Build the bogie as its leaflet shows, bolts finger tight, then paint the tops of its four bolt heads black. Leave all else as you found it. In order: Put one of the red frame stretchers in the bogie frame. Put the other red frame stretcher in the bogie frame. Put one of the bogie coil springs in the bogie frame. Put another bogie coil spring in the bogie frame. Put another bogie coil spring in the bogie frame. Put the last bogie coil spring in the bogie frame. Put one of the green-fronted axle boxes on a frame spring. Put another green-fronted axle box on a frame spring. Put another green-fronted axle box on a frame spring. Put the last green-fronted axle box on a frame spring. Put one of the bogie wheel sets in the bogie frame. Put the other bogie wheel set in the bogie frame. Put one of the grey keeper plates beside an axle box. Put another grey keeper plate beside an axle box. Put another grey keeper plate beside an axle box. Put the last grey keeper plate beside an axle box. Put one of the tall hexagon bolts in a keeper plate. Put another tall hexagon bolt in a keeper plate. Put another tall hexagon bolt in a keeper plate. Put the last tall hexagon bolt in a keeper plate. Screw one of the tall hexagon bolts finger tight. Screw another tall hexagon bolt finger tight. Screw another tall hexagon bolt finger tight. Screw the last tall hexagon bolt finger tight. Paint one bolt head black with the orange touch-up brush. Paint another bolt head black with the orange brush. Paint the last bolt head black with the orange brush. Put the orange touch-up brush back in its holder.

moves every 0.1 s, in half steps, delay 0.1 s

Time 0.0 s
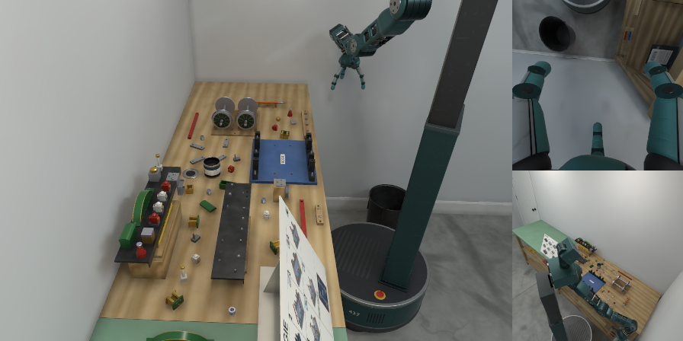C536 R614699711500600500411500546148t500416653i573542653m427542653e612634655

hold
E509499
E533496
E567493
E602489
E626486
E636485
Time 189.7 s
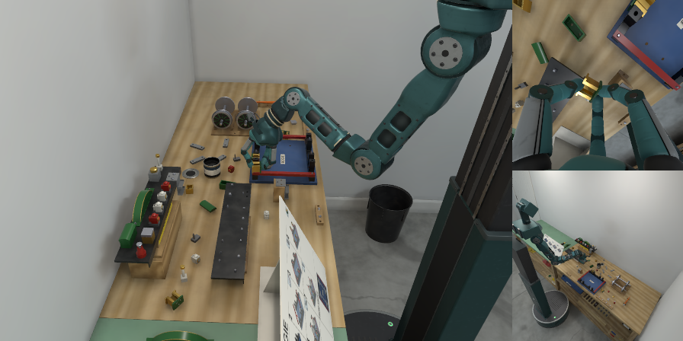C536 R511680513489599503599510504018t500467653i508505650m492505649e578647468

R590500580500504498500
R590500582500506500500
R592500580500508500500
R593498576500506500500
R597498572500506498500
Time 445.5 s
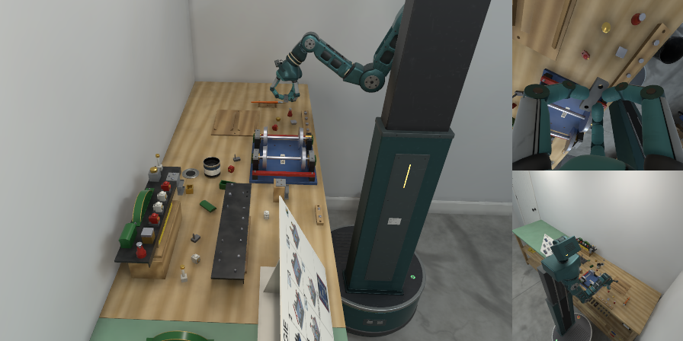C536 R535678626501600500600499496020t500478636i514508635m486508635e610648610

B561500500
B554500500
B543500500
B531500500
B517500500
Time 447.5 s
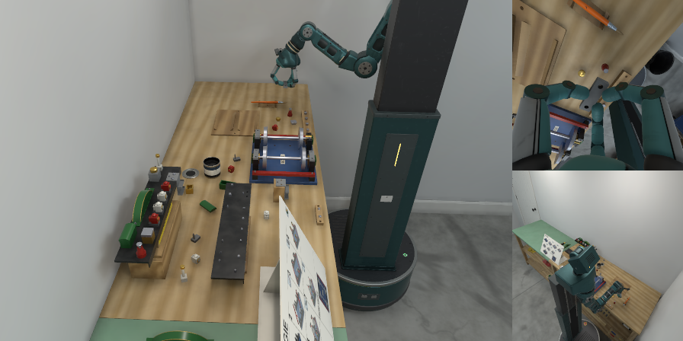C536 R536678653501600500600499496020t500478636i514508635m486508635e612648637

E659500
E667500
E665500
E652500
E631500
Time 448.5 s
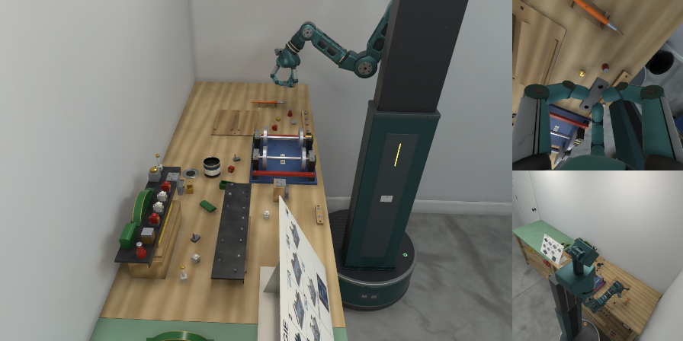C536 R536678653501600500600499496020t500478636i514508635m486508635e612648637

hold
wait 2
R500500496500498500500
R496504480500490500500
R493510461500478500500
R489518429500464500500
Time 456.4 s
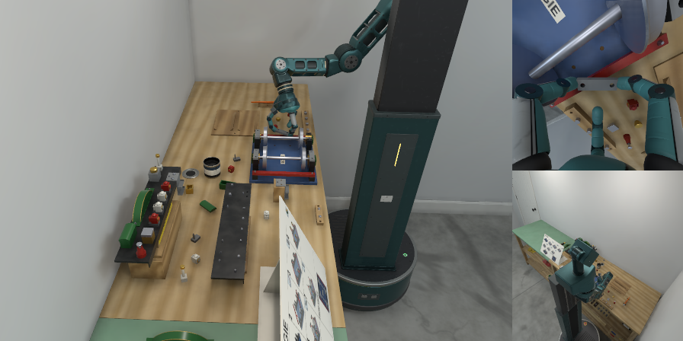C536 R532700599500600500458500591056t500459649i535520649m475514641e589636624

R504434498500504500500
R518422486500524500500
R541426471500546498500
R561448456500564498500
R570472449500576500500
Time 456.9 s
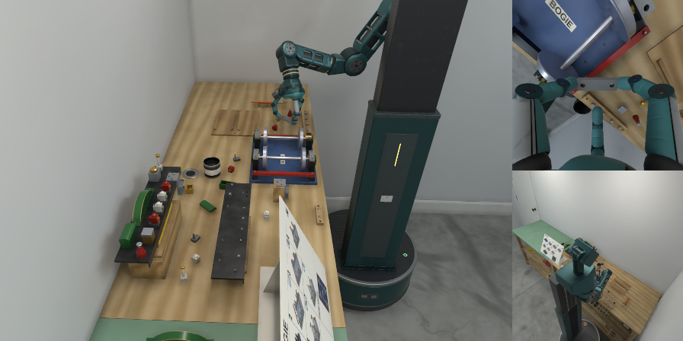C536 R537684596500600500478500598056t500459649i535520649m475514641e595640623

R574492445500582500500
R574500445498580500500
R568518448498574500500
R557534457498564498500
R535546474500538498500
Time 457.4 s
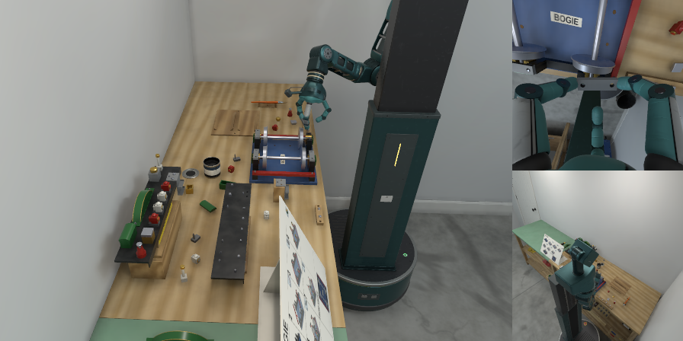C536 R556685581500600500548500588056t500459649i535520649m475514641e621650622

R513546490500514500500
R502530500
R500512502
hold
hold
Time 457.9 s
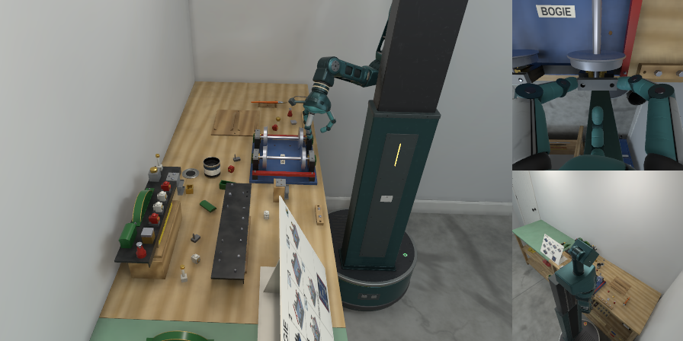C536 R558691580500600500553500585056t500459649i535520649m475514641e624651623

R502504498500502502500
R502508496502502502500
R502506496502502502500
hold
R500500500
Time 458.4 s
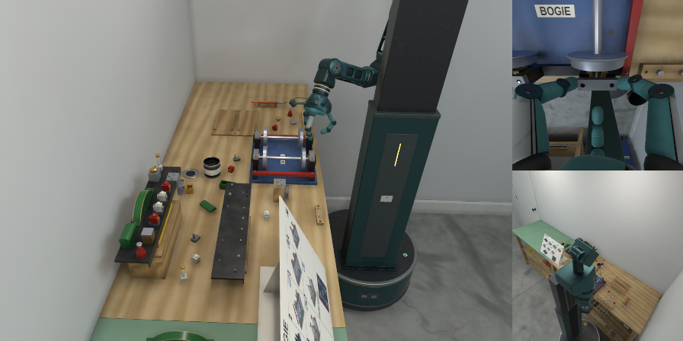C536 R558692579499600501555500584056t500459649i535520649m475514641e625651623

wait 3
R498502500
R498506500
R498510500
R500512502
R500510502
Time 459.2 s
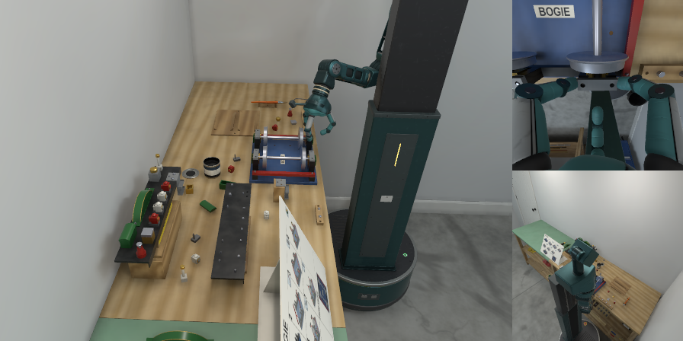C536 R557694579499600501554500584056t500459649i535520649m475514641e625651623

R500506500
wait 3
Rt500503500i496497499
Rt500500499i499500500
Rt500499502i501500502m499500502
Rt500498503i501501503m498501503
Ri502501503m498501505
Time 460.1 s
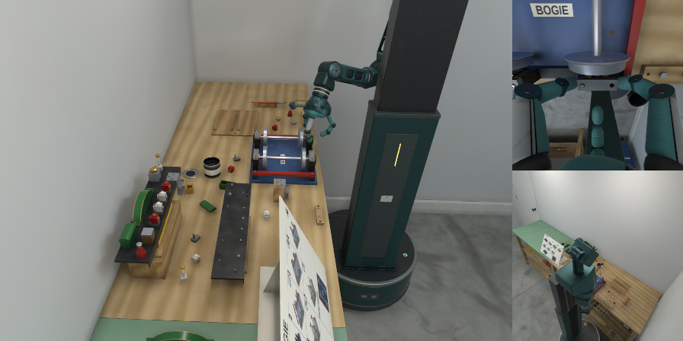C536 R558695580499600501554500584059t500458650i536521650m474515642e625651623

Rt500498501i502501502m498501505
Rt500496500i504502500m490505508
Rt500497500m489506506
Ri502501500m490506504
hold
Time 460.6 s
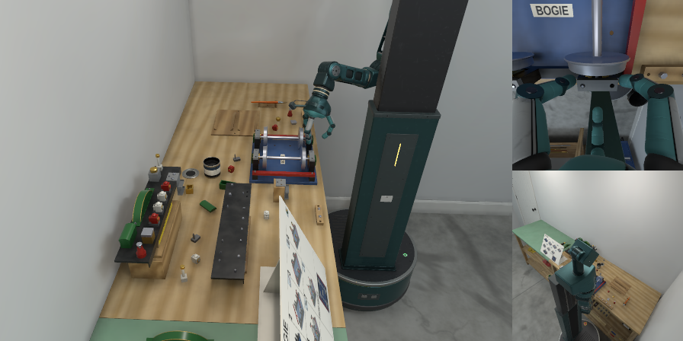C536 R557695580499600501554500584071t500454652i540523652m466520651e625651623

hold
Rm498501500
R500496500
R500486500
R500470500
R500452500
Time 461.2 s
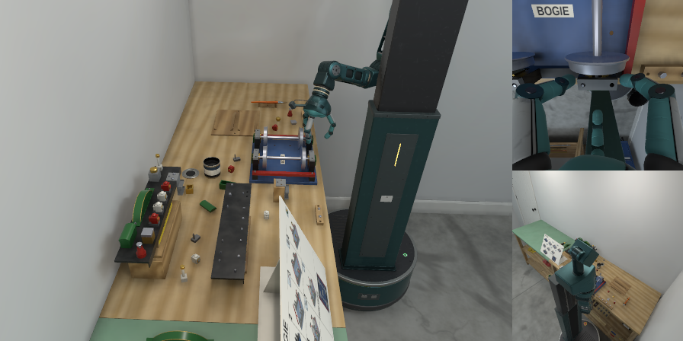C536 R557693579499600500554500584077t500453652i541523653m460523652e625651623

R500454500
R500474500
hold
hold
hold
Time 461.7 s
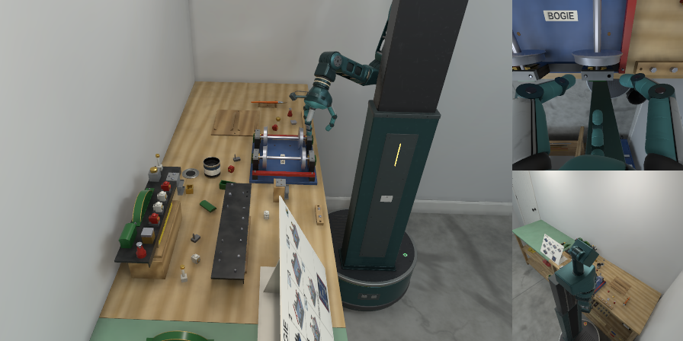C536 R557686579499600501555500584077t500453652i541523653m459523652e623651622

R501488510500498500500t500505497i495497496m505497496
R501478526t500510491i490494488m510494489
R499482563500496498500t500512487i489494486m511494485
R499492597500496498500t500512488i490494488m510494488
R500500617t500509493i491495494m509495494
R500500619500498500500i491495498m509495499
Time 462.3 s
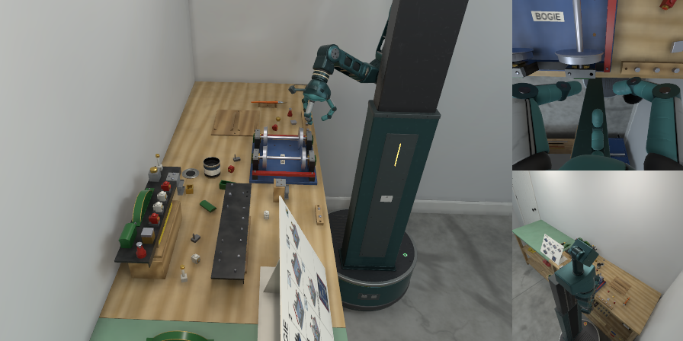C536 R557683594500600500552500585045t500469638i527515638m473515637e626651627

R500500619i491495500m510494500
R500502617502500498500t500503500i496497500m504497500
R500512615502502498500t500505500i496498500m504498500
R497524611502504500500t500506500
R498548599502504500500t500505500m502499500
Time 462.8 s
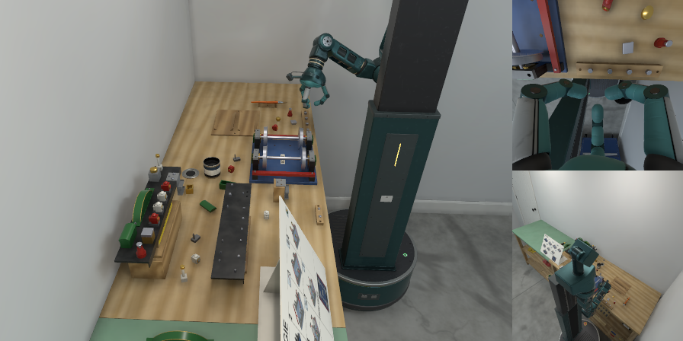C536 R558685624500600499553500585026t500476637i517510637m483510637e628652632

R502566582t500505500
R504568550t500501499i497498499m502499499
R503556524t500502498i495497497m505497497
R501532506t500501500i500500499m499500500
R500512500i502501501
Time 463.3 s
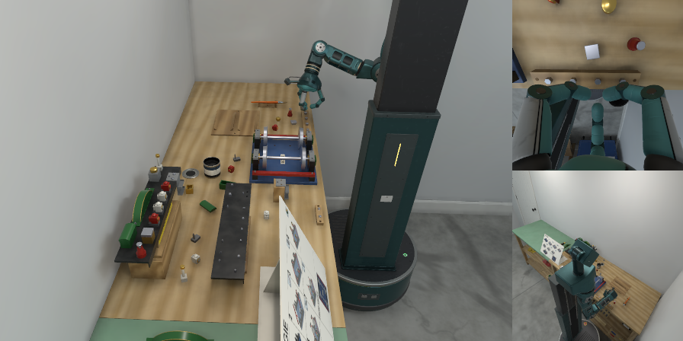C536 R558698638500600500554500584018t500480636i514508636m486508636e629652633

hold
hold
R498524498500510500500
R496548498500516500500
R498552498500514500500
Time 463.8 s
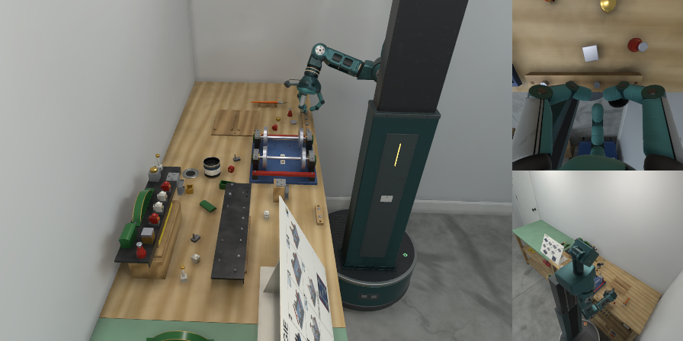C536 R558701638500600500556500583020t500481636i516509637m484509636e630652633

R500540498
R502526500
R500516500
hold
R500502500
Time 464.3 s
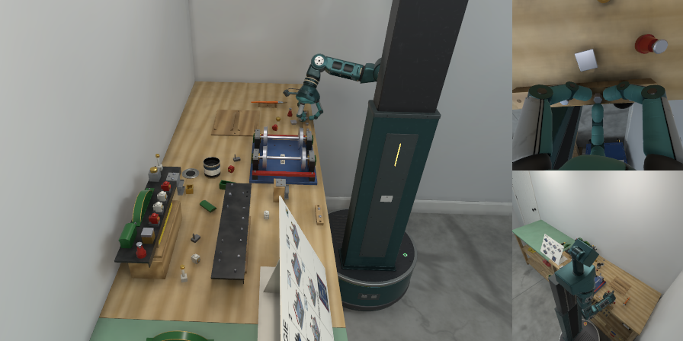C536 R558711638501600500561499580020t500481636i516509637m484509636e631652633

hold
Rt500505500i496497500m504498500
hold
Rt500505500i496497500m504497500
Rt500504500i496497500m504497500
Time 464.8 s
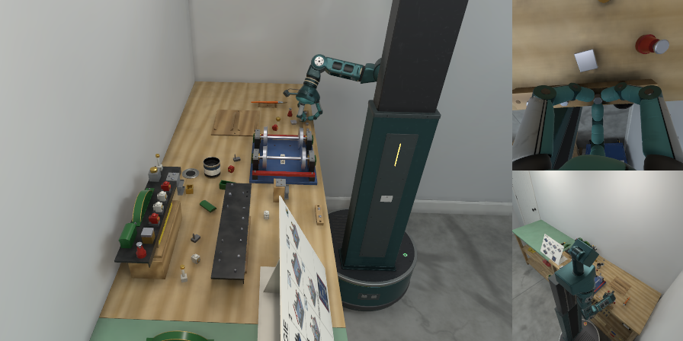C536 R558711638500600500561500580011t500486636i512507637m487507637e631652633

Rt500504500i496497500m504497500
Rt500500499i499499499m501499499
Rt500501498i496498497m504498497
Rt500504496i494496494m506496494
hold
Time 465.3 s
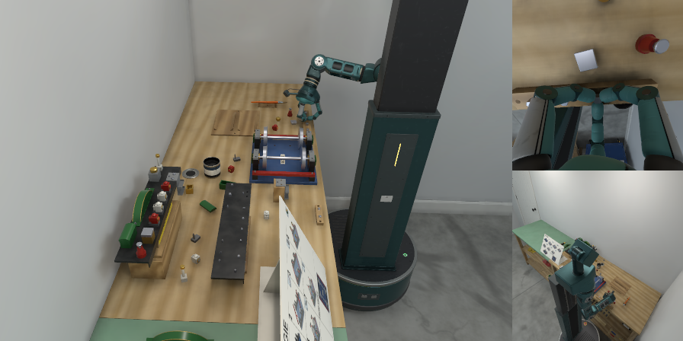C536 R558711638500600500561500580008t500488636i510506636m489506636e631652633

hold
hold
hold
R500492500
R500484500
R500480500
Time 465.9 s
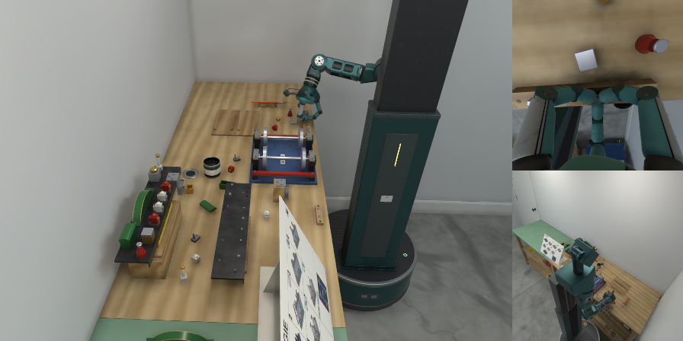C536 R557709638500600500561500580008t500488635i510506636m489506635e631652633

R498478500
R494460501498502500500
R484442502500508500500
R456434505500524500500
R426438507500538500500
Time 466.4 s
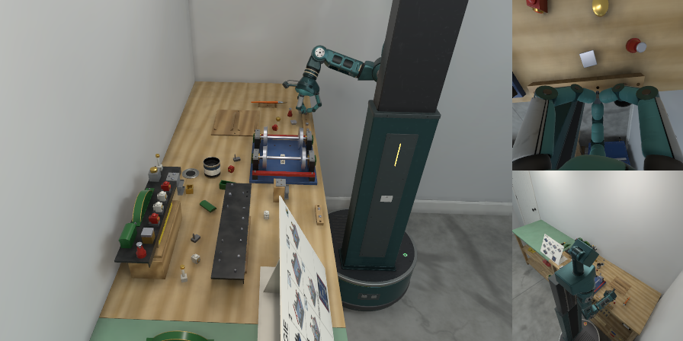C536 R555700638500600500564500577008t500488635i510506636m489506635e630652633

R408444507500546500500
R406446507500550500500
R406446507500550500500
R408446507500550500500
R408446507500550500500
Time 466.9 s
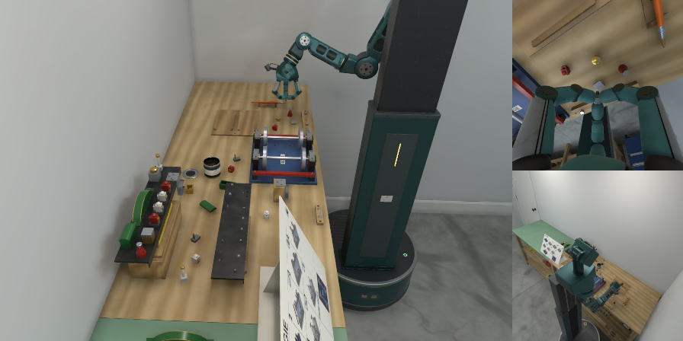C536 R532686641501600500589500545008t500488635i510506636m489506635e612648636

R412448506500548502500
R428458505500538502500
R450472504500526500500
R476484503500514500500
hold
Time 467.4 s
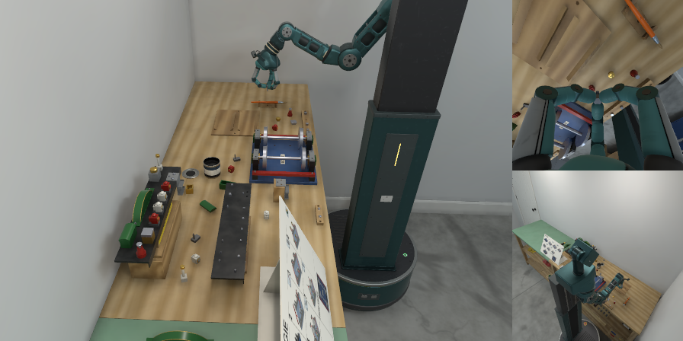C536 R514675642501600499599499513008t500488635i510506636m489506635e594640636

hold
R502500500
hold
B495500500
B486500500
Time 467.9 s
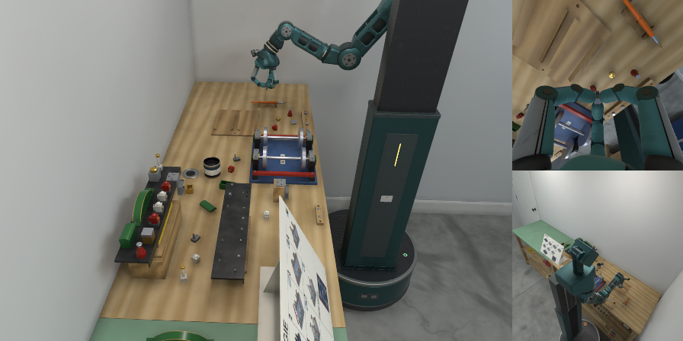C536 R514675642500600500599500512008t500488635i510506636m489506635e593639636

B475500500
B465500500
B456500500
B448500500
B440500500
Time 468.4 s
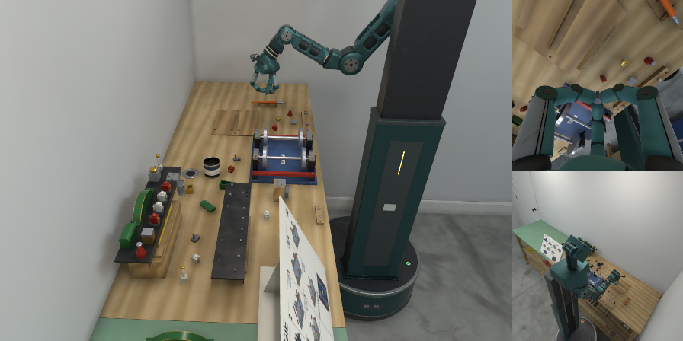C536 R513675626500600499599500512008t500488635i510506636m489506635e593639623

B435500500
B431500500
B428500501
B427500501
B427500500
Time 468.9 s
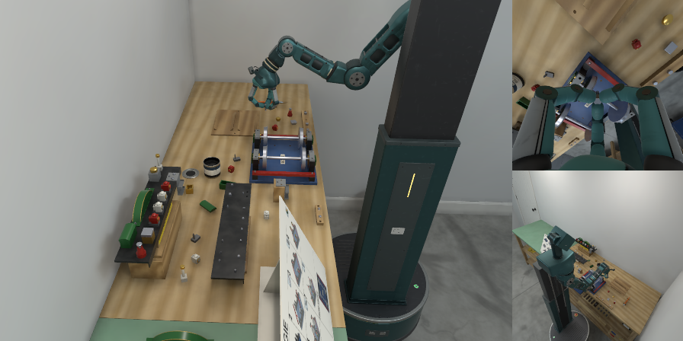C536 R511675588500600500599500512008t500488635i510506636m489506635e590639582

B430500500
B433500500
B438500500
B445500500
B452500500
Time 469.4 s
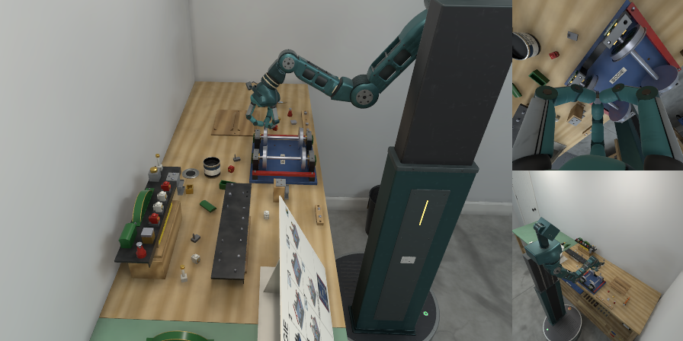C536 R510675554500600500599500512008t500488635i510506636m489506635e589639549

B461500500
B471500500
B481500500
hold
hold
